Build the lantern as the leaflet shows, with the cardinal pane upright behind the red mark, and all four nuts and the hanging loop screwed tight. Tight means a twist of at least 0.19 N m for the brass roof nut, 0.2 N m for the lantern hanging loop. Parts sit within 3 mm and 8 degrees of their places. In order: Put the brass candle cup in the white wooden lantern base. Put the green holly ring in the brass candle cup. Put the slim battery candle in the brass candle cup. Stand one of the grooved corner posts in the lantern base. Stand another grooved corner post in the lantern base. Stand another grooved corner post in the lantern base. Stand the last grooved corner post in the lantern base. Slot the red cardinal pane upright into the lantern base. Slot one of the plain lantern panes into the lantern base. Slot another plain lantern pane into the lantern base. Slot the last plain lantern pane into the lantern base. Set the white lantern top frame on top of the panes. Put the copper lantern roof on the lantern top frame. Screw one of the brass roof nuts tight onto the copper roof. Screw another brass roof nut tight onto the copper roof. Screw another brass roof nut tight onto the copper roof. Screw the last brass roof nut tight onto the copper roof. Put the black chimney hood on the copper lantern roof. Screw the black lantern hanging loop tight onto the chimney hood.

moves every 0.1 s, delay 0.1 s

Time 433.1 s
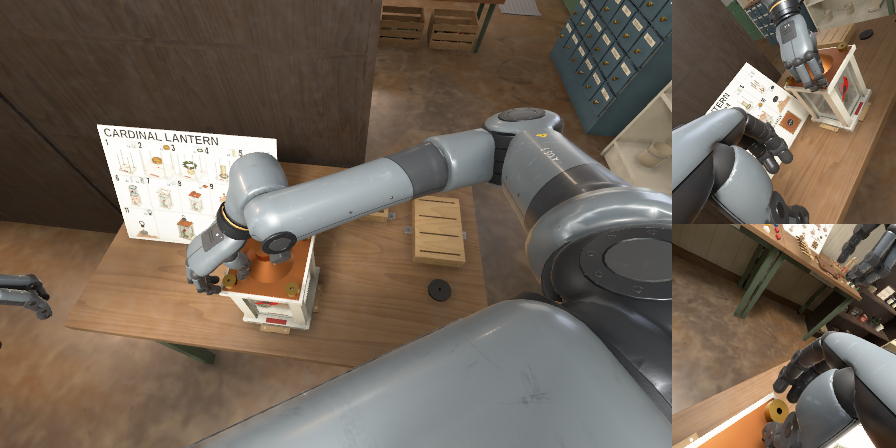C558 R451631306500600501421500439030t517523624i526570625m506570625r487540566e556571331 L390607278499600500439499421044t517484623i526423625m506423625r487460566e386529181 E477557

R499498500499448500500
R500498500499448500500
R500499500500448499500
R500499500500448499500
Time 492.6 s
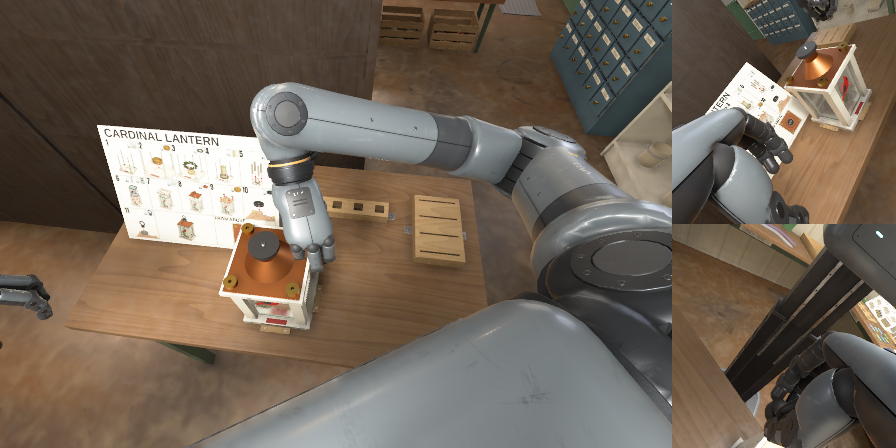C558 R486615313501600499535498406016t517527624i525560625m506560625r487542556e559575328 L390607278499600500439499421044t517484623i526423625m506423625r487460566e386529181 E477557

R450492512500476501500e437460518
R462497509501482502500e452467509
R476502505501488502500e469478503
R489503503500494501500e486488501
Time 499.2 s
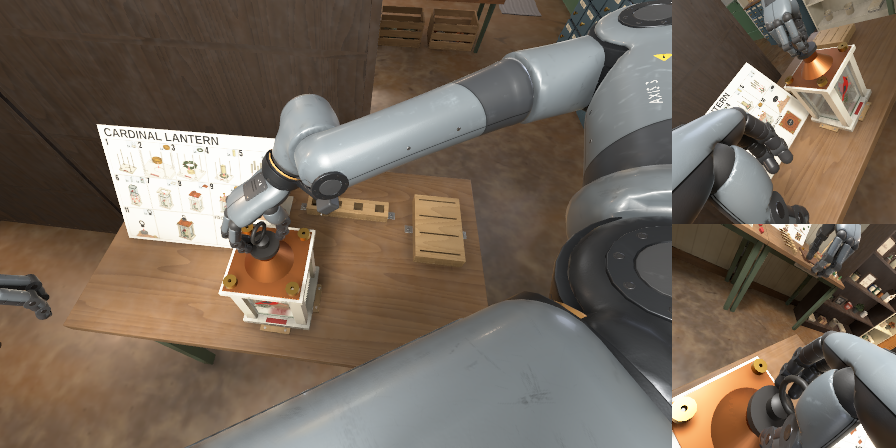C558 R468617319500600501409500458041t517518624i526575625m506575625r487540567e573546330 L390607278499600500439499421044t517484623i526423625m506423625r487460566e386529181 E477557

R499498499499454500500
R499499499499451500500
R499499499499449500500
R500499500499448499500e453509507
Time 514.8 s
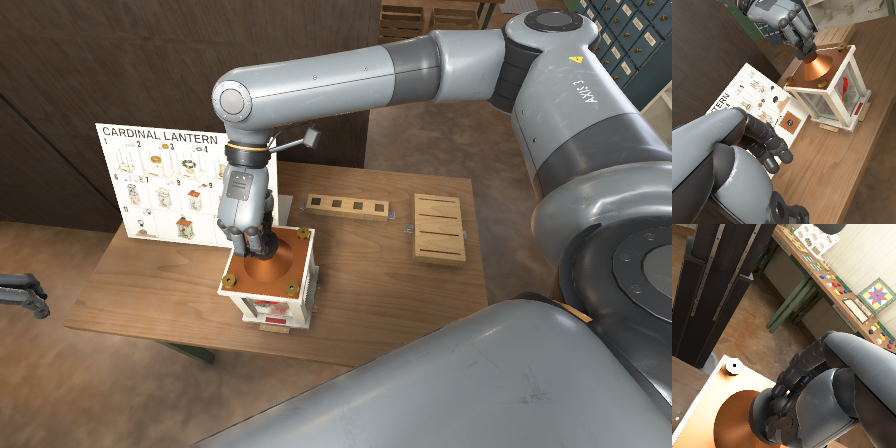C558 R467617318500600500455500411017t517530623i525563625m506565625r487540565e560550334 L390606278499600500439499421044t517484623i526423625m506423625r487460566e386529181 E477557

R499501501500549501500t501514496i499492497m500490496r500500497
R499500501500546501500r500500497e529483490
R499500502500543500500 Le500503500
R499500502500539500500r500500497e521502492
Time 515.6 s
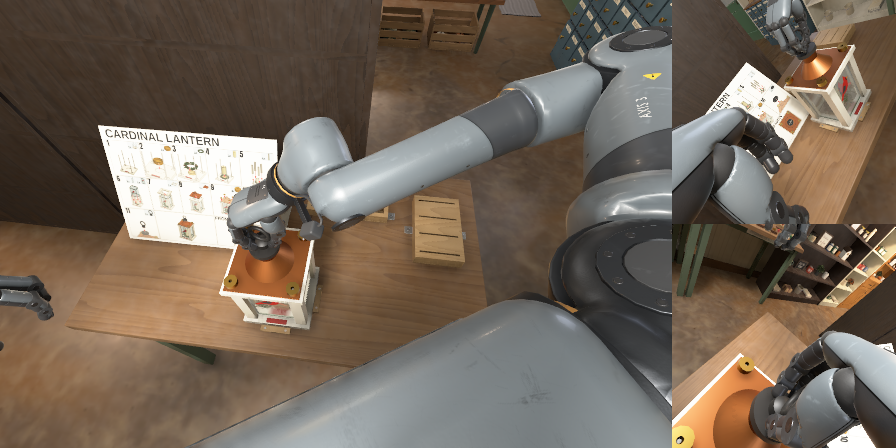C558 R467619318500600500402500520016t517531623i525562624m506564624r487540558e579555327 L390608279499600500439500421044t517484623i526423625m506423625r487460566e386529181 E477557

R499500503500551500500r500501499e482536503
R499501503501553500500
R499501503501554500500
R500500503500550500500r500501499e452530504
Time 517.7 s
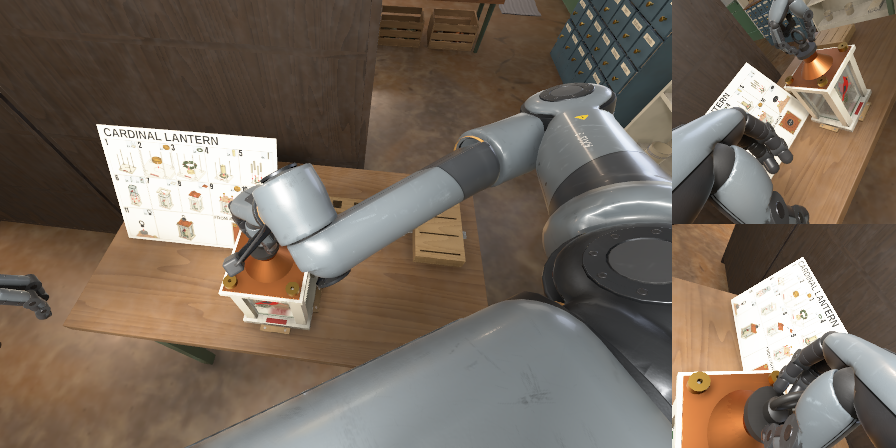C558 R467617319501600501420500560039t517518623i526573624m506574624r487540561e574563327 L390607278499600500439499421044t517484623i526423625m506423625r487460566e386529181 E477557

R500499498499450501500t500500501i500502500r500500505
R500499499499453501500
R500499500499456501500
R500498501499459501500t500501500
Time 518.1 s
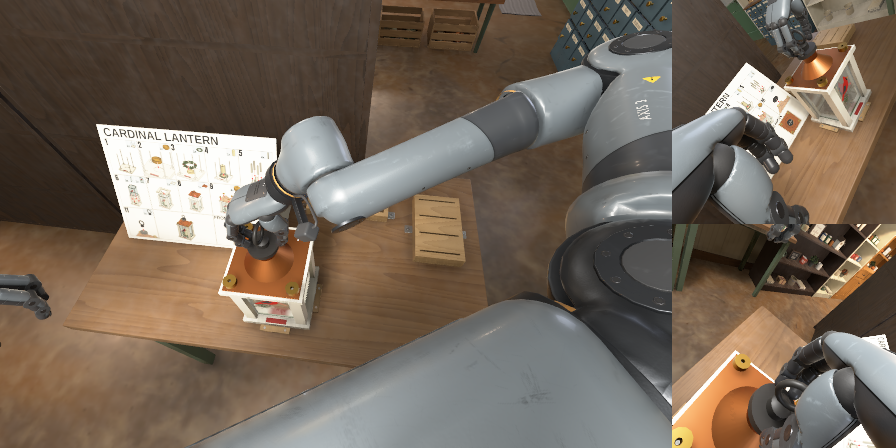C558 R468617318501600501400501493041t517518624i526575624m506575625r487540566e578549328 L390607278499600500439499421044t517484623i526423625m506423625r487460566e386529181 E477557

R500498501499460501500
R499498500499459501500
R499498499499457501500
R499498499499454501500
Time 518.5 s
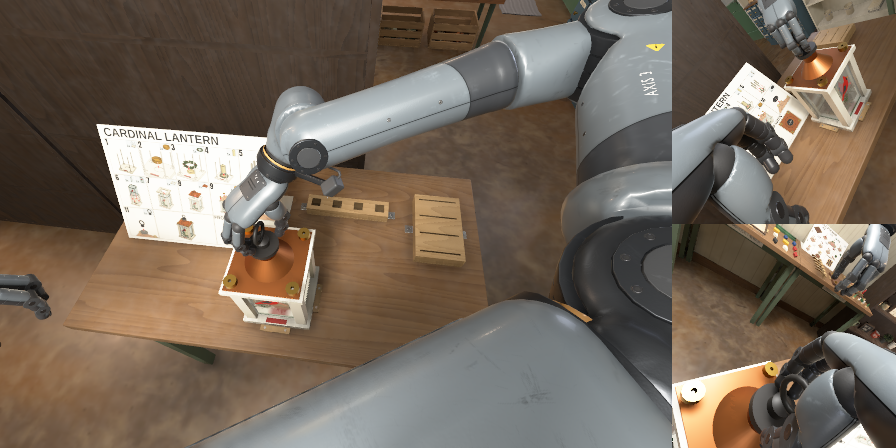C558 R468617319500600501422500437040t517518624i526575624m506575625r487540566e570545331 L390607278499600500439499421044t517484623i526423625m506423625r487460566e386529181 E477557

R499498499499450500500e463513511
R499499499499448500500
R498499500499448500500e453507507
R498499500499448500500
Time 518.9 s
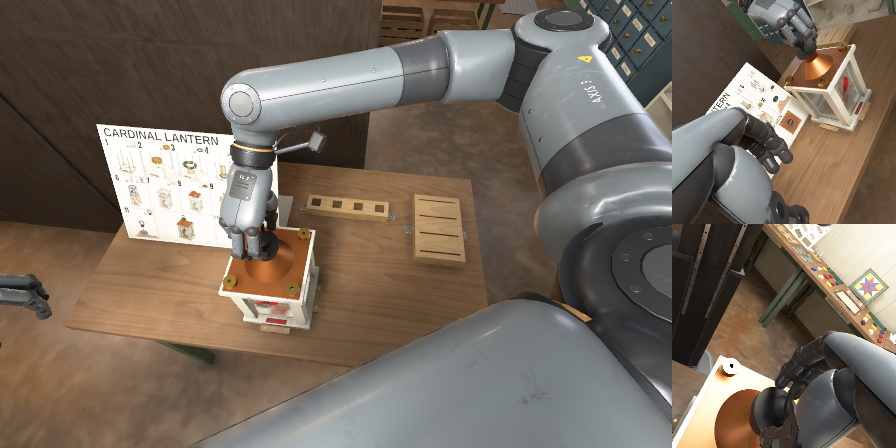C558 R468617319500600500486500401040t517518624i526575624m506575625r487540566e552551335 L390607278499600500439499421044t517484623i526423625m506423625r487460566e386529181 E477557

R498498499500448500500
R499499499500452500500e460502498
R499501499500460500500
R499501499500473500500
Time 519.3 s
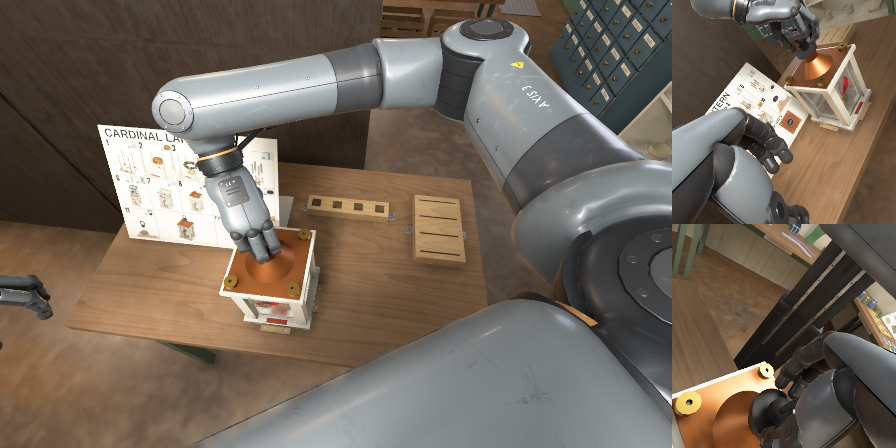C558 R467618319500600499556499417040t517518624i526575624m506575625r487540566e536553335 L390608279499600500439499421044t517484623i526423625m506423625r487460566e386529181 E477557

R500501500500488500500
hold
hold
Rt500501500
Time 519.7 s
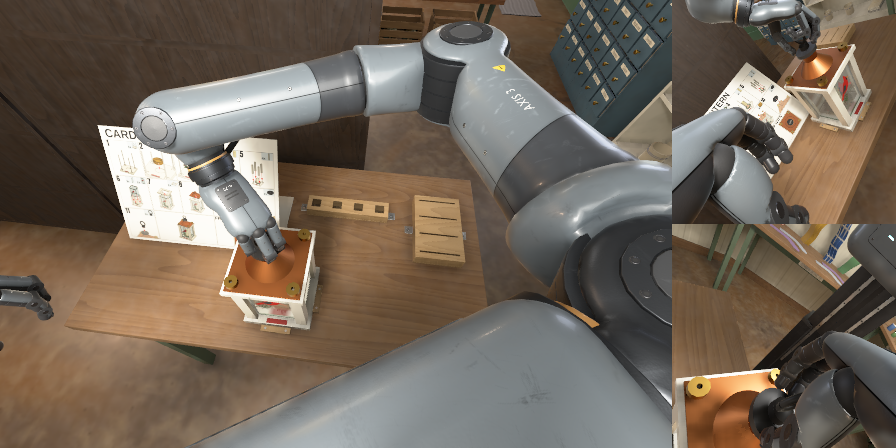C558 R467618319500600499561499421040t517518624i526575624m506575625r487540566e534553334 L390608278499600500439499421044t517484623i526423625m506423625r487460566e386529181 E477557

Rt500505500i500496500m500495500
R499500498
Rt500505500m500495500
Rt500505500i500496500m500495500
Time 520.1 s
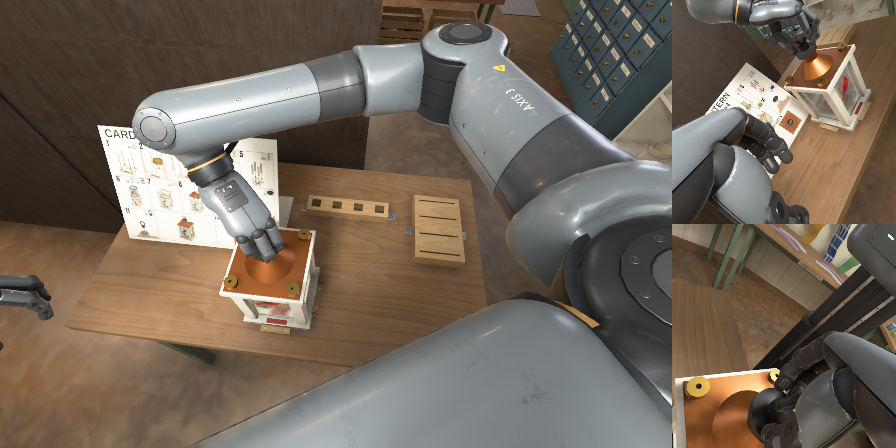C558 R467618318500600499561499421031t517523624i526571624m506570625r487540566e534553334 L390608278499600500439499421044t517484623i526423625m506423625r487460566e386529181 E477557

Rt500504500m500495500
R501500500499501500500t500505500i500497501m500495500
R501500500499503500500t500505500i500497501m500495500
R500500500500505500500t500505500i500496500m500495500
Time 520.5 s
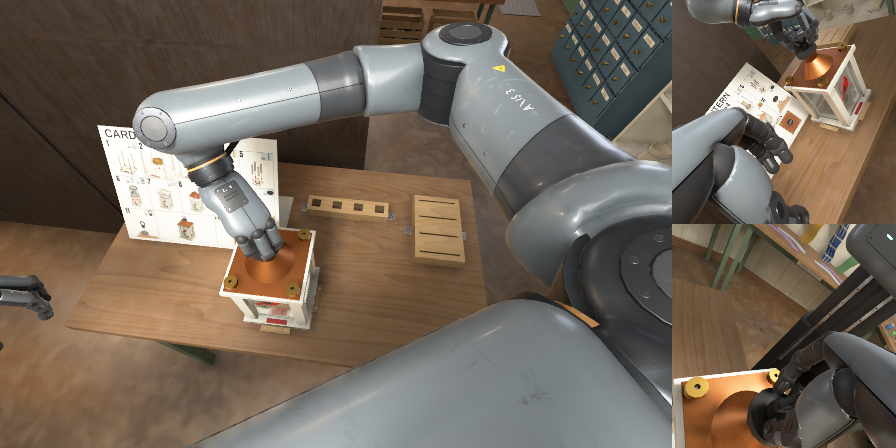C558 R467618318500600498559499419023t517527624i525568625m506564625r487540566e534554334 L390608278499600500439499421044t517484623i526423625m506423625r487460566e386529181 E477557

R500500500500510500500t500499500i499494500m500495500e508495502
R501500500500519500500i499493500m500500499 Le501502499
R501500500500534500500m500500499
R501500500500547500500i499493499
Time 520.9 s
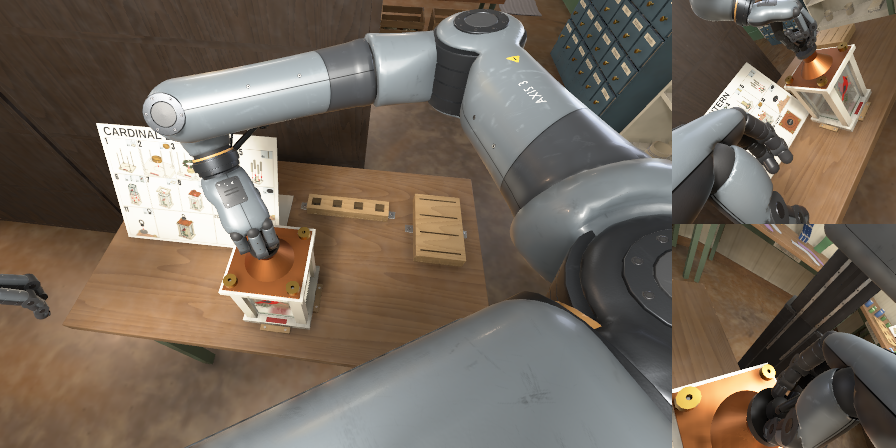C558 R467617318500600499532499405020t516526624i525562625m506564625r487540566e541551336 L390607279499600500439500421044t517484623i526423625m506423625r487460566e387529181 E477557

R501500500500552501500t501507499i500497499m500496500
R500500501500553501500t501513497i500495498m500494498r500500498e549493497
R499500501499554501500t502518495i499493497m500491497r500500497 Le500500500
R499500500499554500500i499491496m500490496
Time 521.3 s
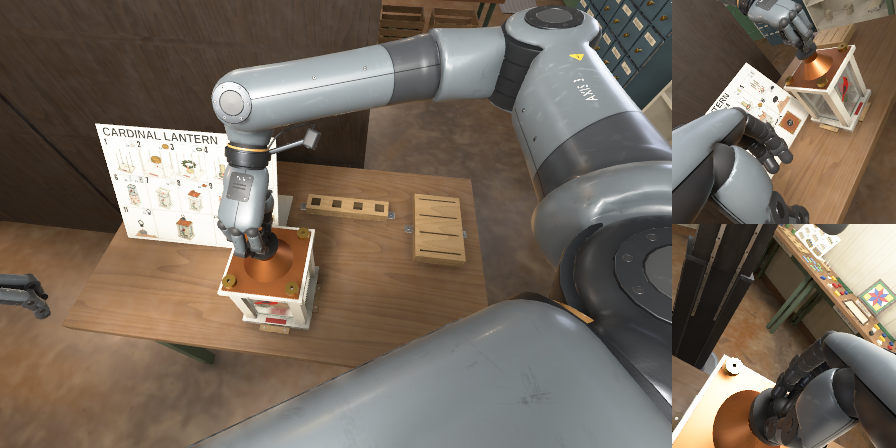C558 R467617318499600499456499410016t517530623i525561625m506563625r487540565e560548334 L390606278499600500439499421044t517484623i526423625m506423625r487460566e386529181 E477557

R500501501500549500500i499490497r500500497
R500501502501544501500r500500497
R500501502501541501500
R500501502500539500500i499492497r500500497
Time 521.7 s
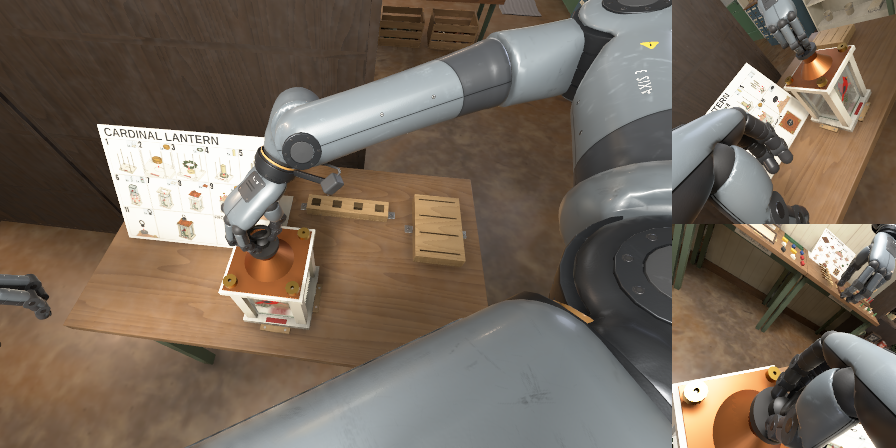C558 R467618318499600500409499459015t517530623i525561625m506563625r487540561e573543330 L390607279499600500439500421044t517484623i526423625m506423625r487460566e386529182 E477557

R500501502500537500500e518518492
R500501502501539500500t501514496i499491497r500501497
R500501502501543500500
R500500502501547500500
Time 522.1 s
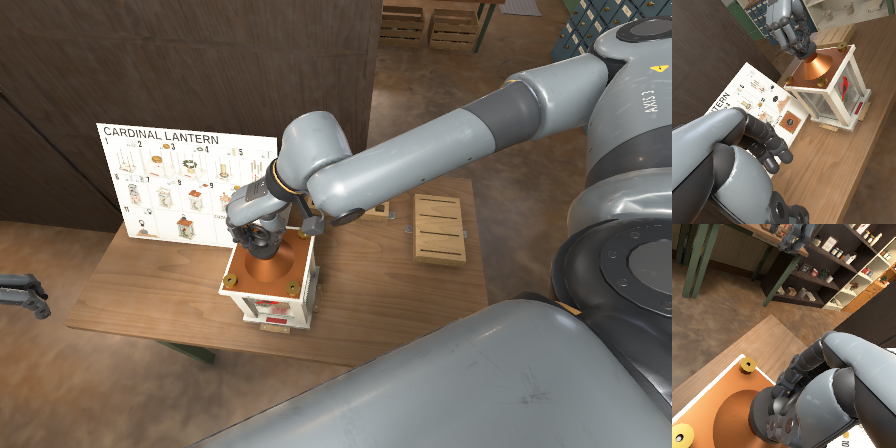C558 R467617318500600500401500516016t517530623i525561625m506563625r487541558e579553327 L390606278499600500439500421044t517484623i526423625m506423625r487460566e386529181 E477557

R500500502501551500500r500501498
R500500503501554500500e470535506
R501500503500554500500
R501500503500551500500
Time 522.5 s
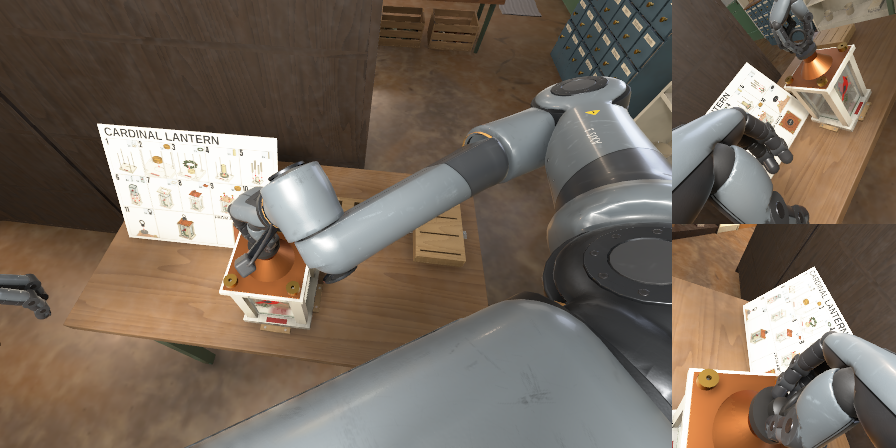C558 R467618318499600501442499581016t517530623i525561625m506563625r487542556e568569329 L390607279499600500439500421044t517484623i526423625m506423625r487460566e387529181 E477557

R501500502501544499500
R502500502501533499500e464519499
R502500502500517499500t501513497i499492498r500501500
R502500502500505499500t501511497i499493498m500493497
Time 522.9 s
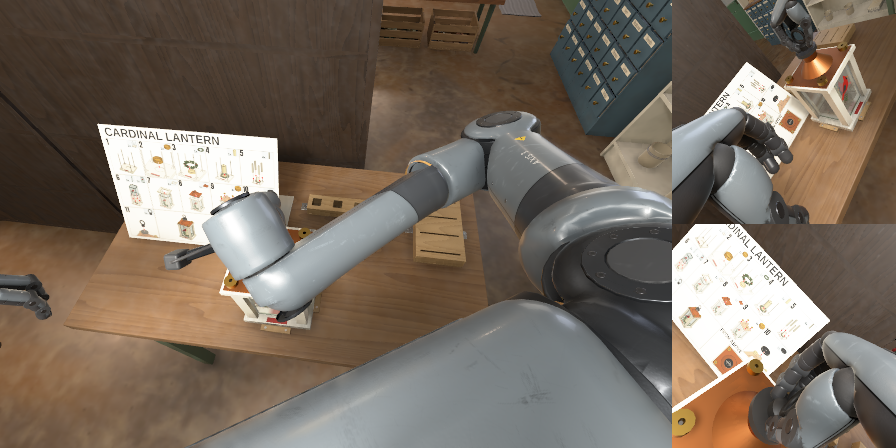C558 R467618318500600501487499599016t517529623i525560625m506562625r486542556e554578329 L390607279499600500439500421044t517484623i526423625m506423625r487460566e387529181 E477557

Rt501513497m500492497
Rt501515496i499492497m500491496
Rt501510497i500495498m500494497
R503499501t500502500i500499500m500499500
R504499501500498500500t500499500i500501500m500501500
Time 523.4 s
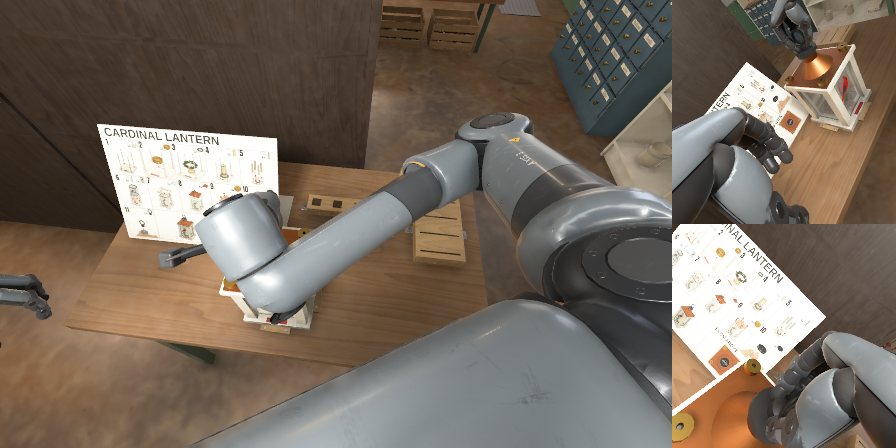C558 R467618318500600502487498599017t517528623i525561625m506562625r486543556e554578329 L390607279499600500439500421044t517484623i526423625m506423625r487460566e387529181 E477557

R503498501500496500500t500499500i500502500m500502500
R503498501499491499500t499499500i500502500m500502500
R502498500499480500500t500498500i500502500m500503500
R502499500500468500500t500494500i501509500m500507500r500499502
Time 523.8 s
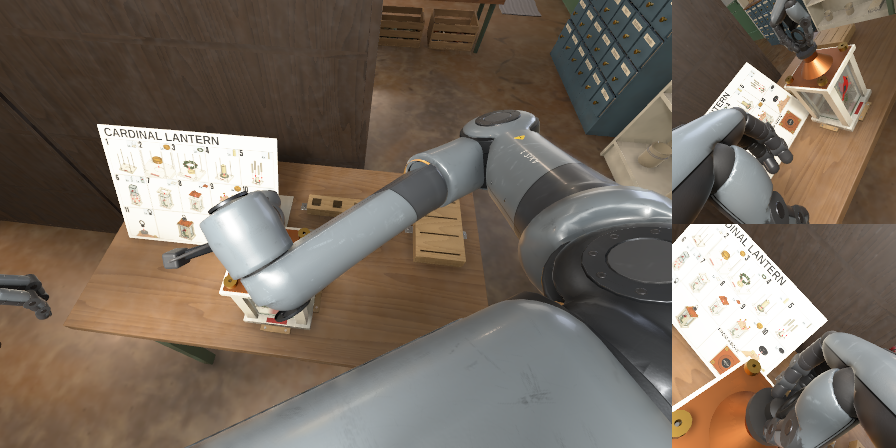C558 R467617319500600501473499596022t517525624i525564625m506564625r486543556e558575329 L390607278499600500439500421044t517484623i526423625m506423625r487460566e386529181 E477557

R501500499500457500500t500489499i501515499m500511500r500499505e543471499
R501500499499450500500t500492500i501511500r500499505
R502500499499447500500t500497500i500505500r500499505
R501499499500447501500t500501500r500499505e531463493
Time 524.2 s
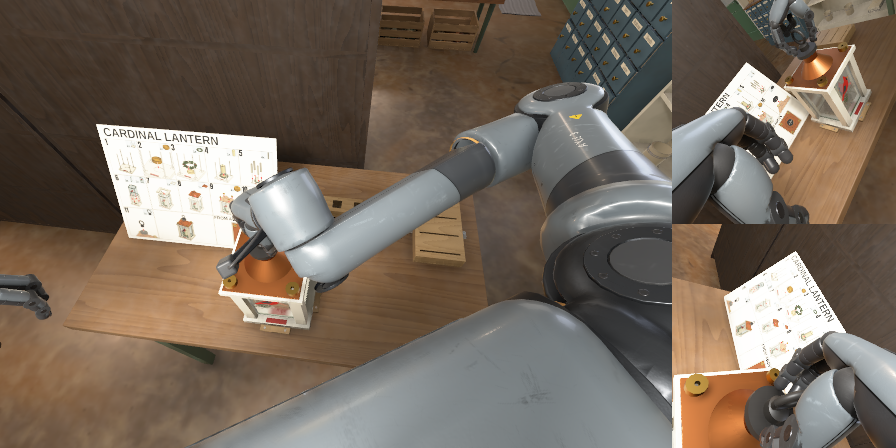C558 R468617319501600501424500564042t517517623i526576625m506574625r487542561e575562327 L390607278499600500439499421044t517484623i526423625m506423625r487460566e386529181 E477557

R500499499500450501500r500499505
R500499499499453501500
R500499500499457501500
R500498501499460501500
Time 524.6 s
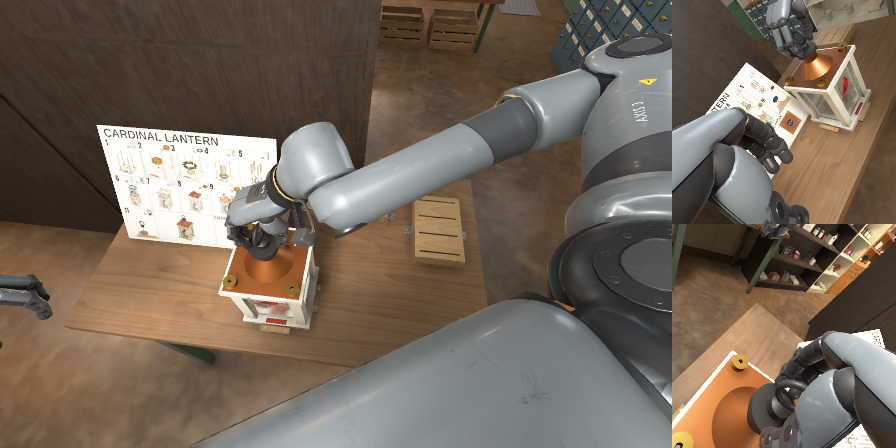C558 R468618318500600501400500498041t517518623i526576625m506575625r487541566e578548328 L390607278499600500439499421044t517484623i526423625m506423625r487460566e386529181 E477557

R500498501499461501500
R499498501499460501500e481506508
R499498499499458501500
R500498499499454501500
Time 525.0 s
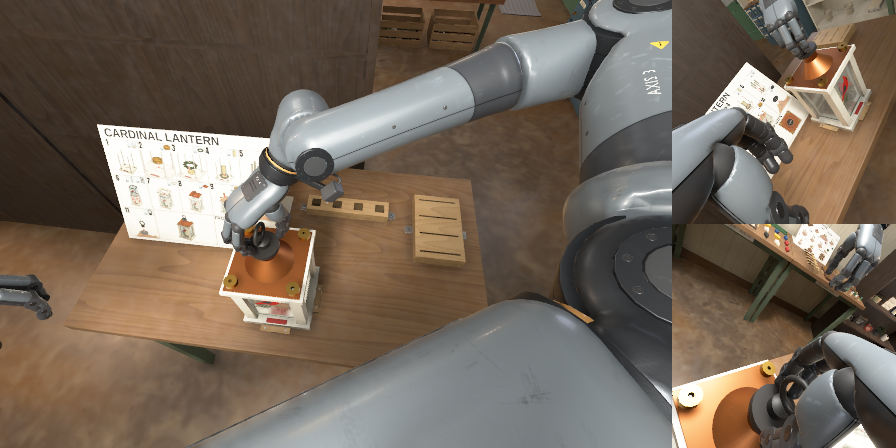C558 R468618319500600500418500443041t517518623i526576625m506575625r487541566e570547331 L390607278499600500439499421044t517484623i526423625m506423625r487460566e386529181 E477557

R499498500500451501500
R499499500500448500500
R499499499499447500500e452508507
R498499499499447500500
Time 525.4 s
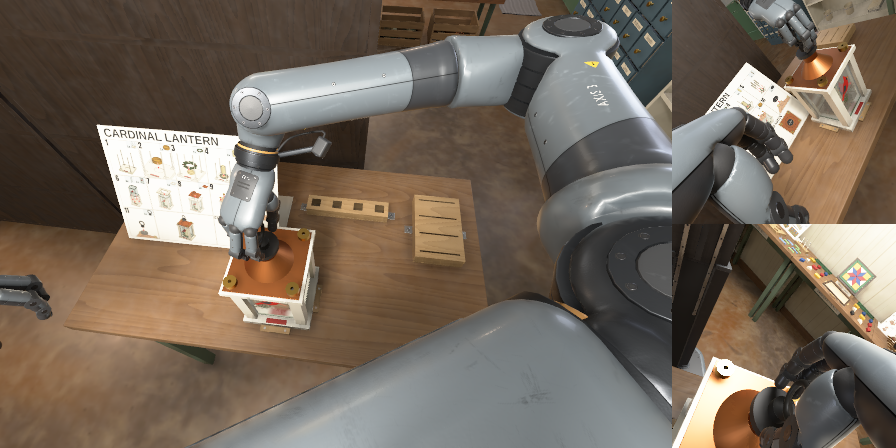C558 R468617318499600499478499402041t517518623i526576625m506575625r487541566e552553335 L390607278499600500439499421044t517484623i526423625m506423625r487460566e386529181 E477557

R498499500500448500500e451497501
R499500500500454500500
R500501500500461500500e468496497
R500502500500475500500 Le500502500
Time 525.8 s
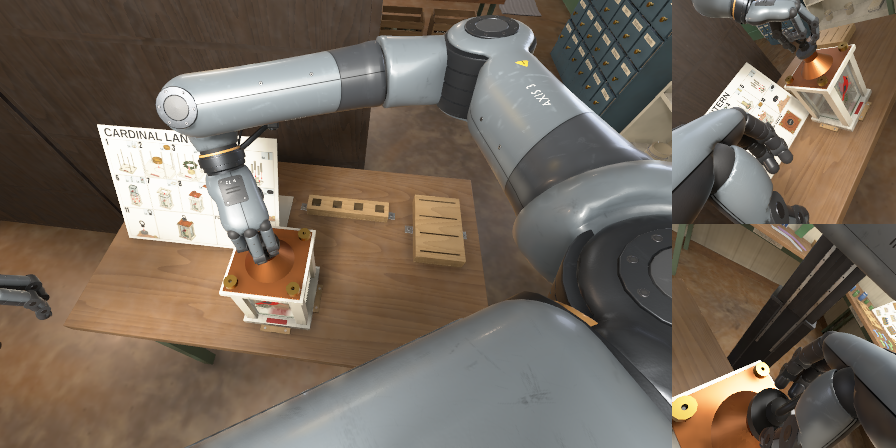C558 R468618318500600498548498412041t517518623i526576625m506575625r487541566e536552335 L390607278499600500439499421044t517484623i526423625m506423625r487460566e386528181 E477557

R500501500501490500500
hold
hold
Rt500501500i500498500m500499500
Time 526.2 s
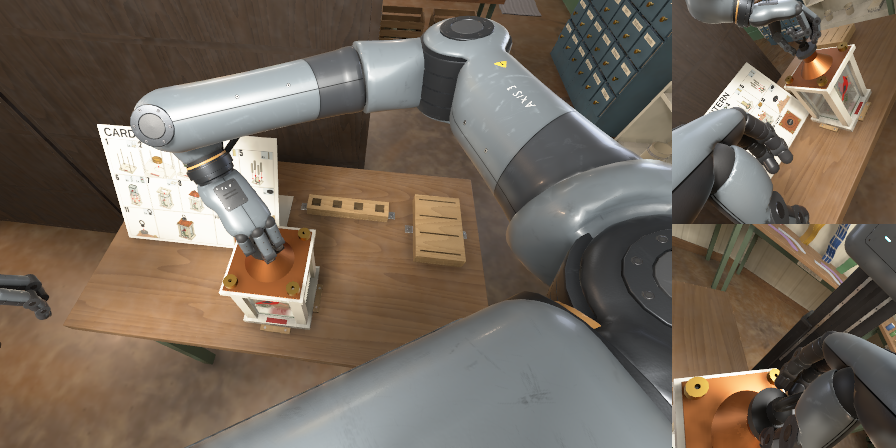C558 R467617318500600499561499420041t517518623i526576625m506575625r487541566e534552334 L390607278499600500439499421044t517484623i526423625m506423625r487460566e386529181 E477557

R500500501t500505500i499494500m500495500
hold
Ri499494500m500495500
Rt500504500i499493500m500495500
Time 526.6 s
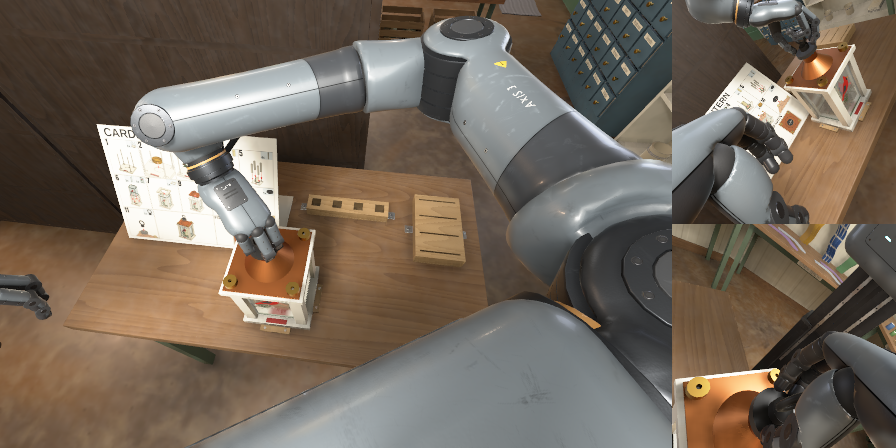C558 R467618319500600499561499420032t517522623i526570625m506571625r487541566e534552335 L390607278499600500439499421044t517484623i526423625m506423625r487460566e386529181 E477557

R501500500500501501500i499493500m500495500
R501500500500502501500t500503500i499493500m500495500
R501500499499504500500t500504500i499493499m500495500
R500500499499511500500t500504500m500495500e506498501
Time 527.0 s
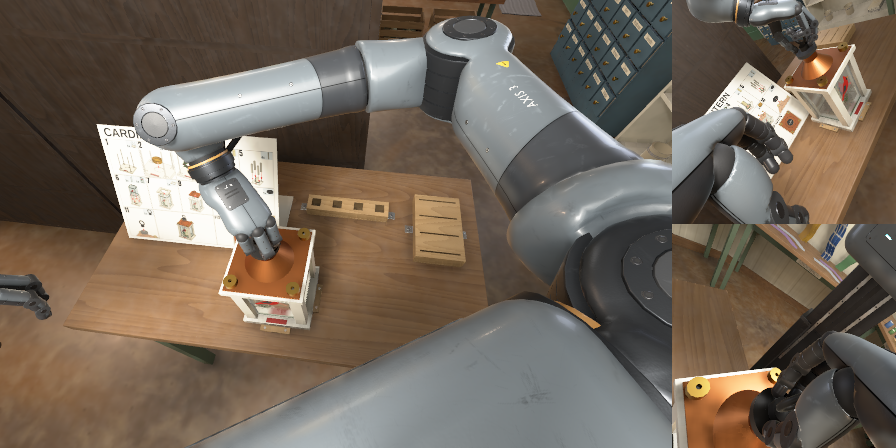C558 R467618319499600499559499419022t517525623i525563625m506565625r487541566e535552335 L390607278499600500439499421044t517484623i526423625m506423625r487460566e386529181 E477557

R500500500500519500500t500504500i500499499m500494500
R500500500500533500500t500501500m500499500
R500501500500547500500t500505499i500496499m500497498e538498502
R500501501500553500500t501511497i499492498m500494496r500500497 Le500500500
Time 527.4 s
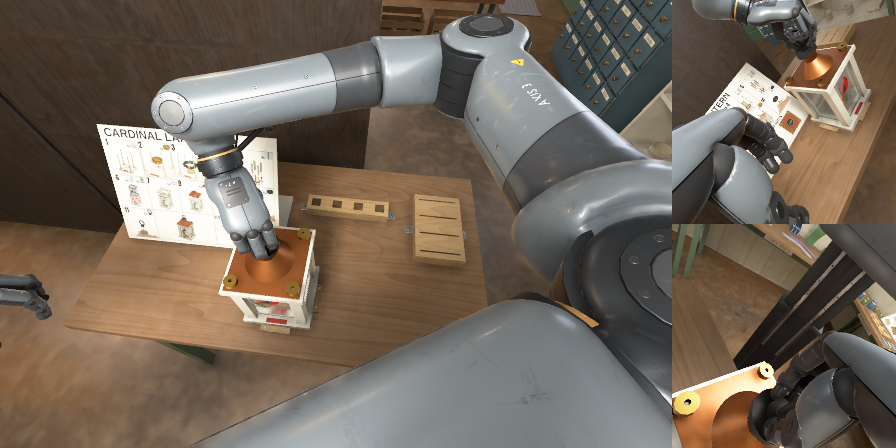C558 R468618318499600499524499403019t517527624i525562625m506563626r487541566e545551336 L390607278499600500439500421044t517484623i526423625m506423625r487460566e386529181 E477557

R500500501500554500500t501515496i499490498m500491496
R500500501500554501500t502514496
R500500502500553501500r500500497
R500501503500549501500
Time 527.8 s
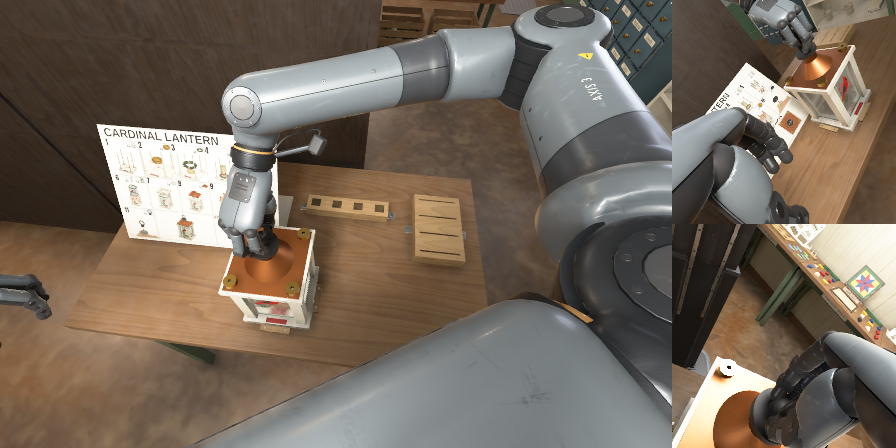C558 R467618318499600500447499415015t516530623i525560625m506564625r487541563e564548333 L390607279499600500439500421044t517484623i526423625m506423625r487460566e386529181 E477557

R500501503500545501500i499492497m500490496r500500497e528482490
R500501504501541500500r500500497
R501501504501539500500e522499491
R501501502500538501500r500501497e521519491
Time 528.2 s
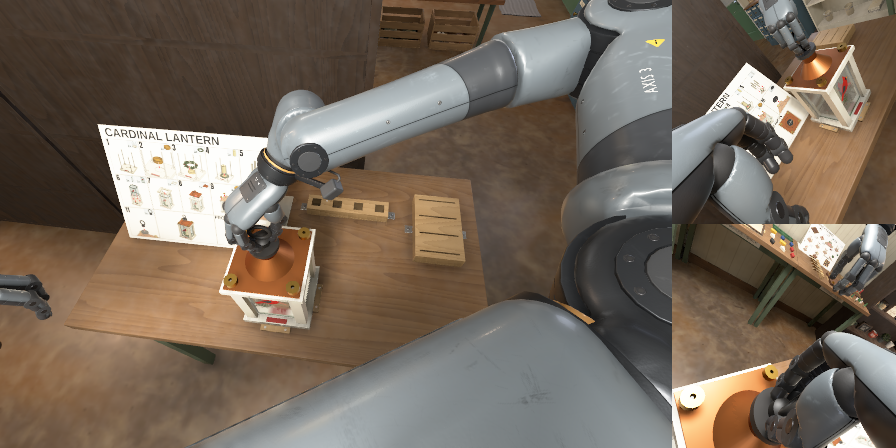C558 R467618319500600500404500472015t517530623i525560625m506563625r487541559e575543330 L390607279499600500439500421044t517484623i526423625m506423625r487460566e387529181 E477557

R501501502500539501500
R501501503501543500500
R502501503501547500500r500501499
R502500503501551500500e486537501
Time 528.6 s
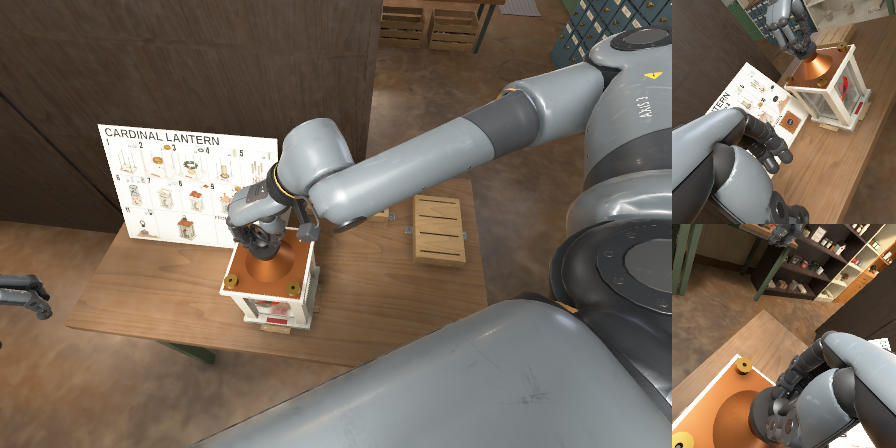C558 R467618318500600500403500525015t517530623i525560625m506563625r487542557e579557327 L390607279499600500439500421044t517484623i526423625m506423625r487460566e386529181 E477557

R501500504501554500500
R501501504501555500500e458534508
R502500504501552499500e452530506
R503500503501543499500e457525502
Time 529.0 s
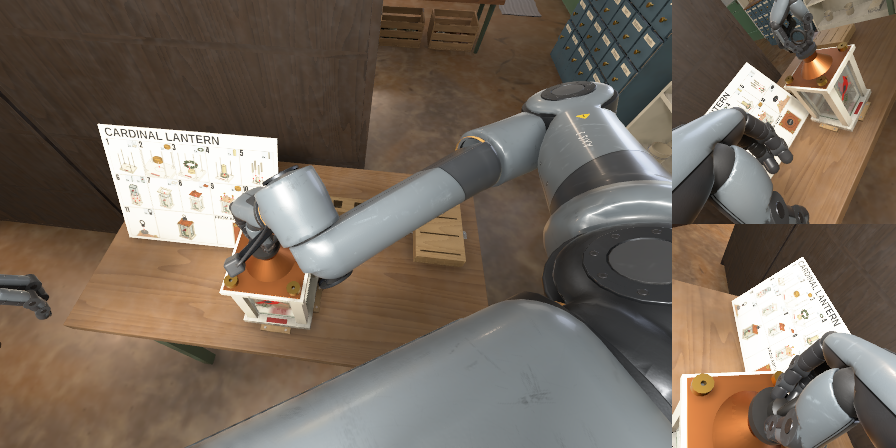C558 R467618319499600500450499586015t518529623i525560625m506562624r486543557e563572329 L390607279499600500439500421044t517484623i526423625m506423625r487460566e387529181 E477557

R503500502501532499500m500493497
R503500502501517499500
hold
hold
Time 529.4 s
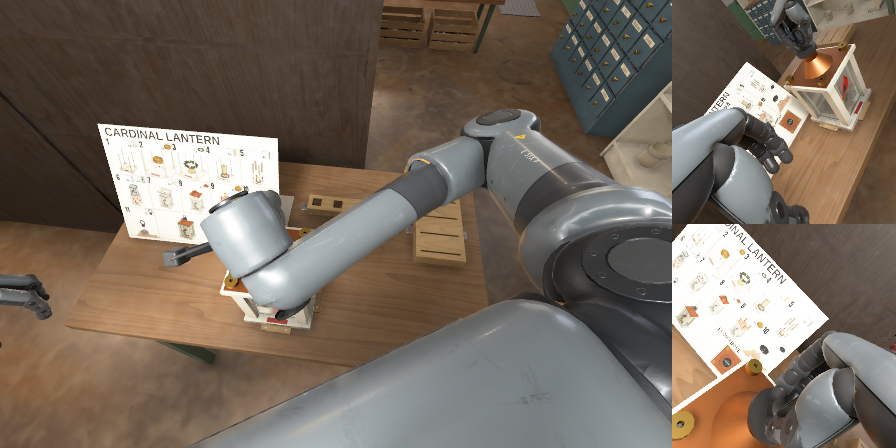C558 R467618319500600501487499599016t518528623i525559625m506562624r486543557e555577329 L390607279499600500439500421044t517484623i526423625m506423625r487460566e387529181 E477557

R503500501500500499500
hold
hold
R503500501t500509497i500495498m500496498
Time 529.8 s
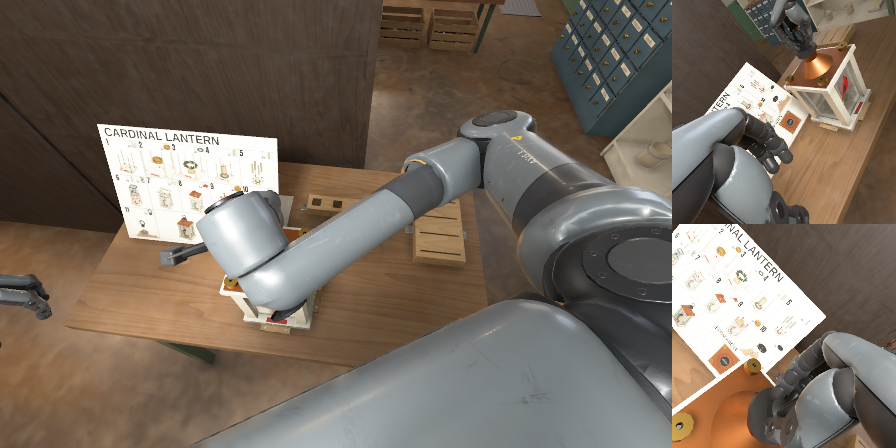C558 R467618319500600501487499599016t518528623i525559625m506562624r486543557e554577329 L390607278499600500439500421044t517484623i526423625m506423625r487460566e387529181 E477557

R504499501500498500500t500502500i500499500m500499500
R504498501500496500500t500499500i500501500m500501500
R503498500501493500500t500499500i500502500m500502500
R502498500501483500500t499499500i500502500m500503500
